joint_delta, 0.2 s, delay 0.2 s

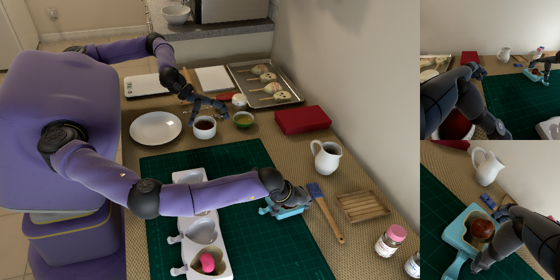R joints 115 52 -97 55 97 -52 -3, 755 -476 24, 1 1 -100, 100 8 1, 83, tips 16 -11 104, 26 91 107, 7 91 107. L joints 115 9 -88 101 47 -62 124, 594 -141 113, 5 -70 -71, -100 -7 0, 83, tips 17 25 96, 26 -105 98, 7 -105 98. Torso joints 103. Camera 409 -924 768, 17 72 -68, 97 -24 0

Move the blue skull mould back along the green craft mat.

R502501501502498498502490t500499500i500499500m500499500 L500500500499500500500500t500500500i500500500m500500500
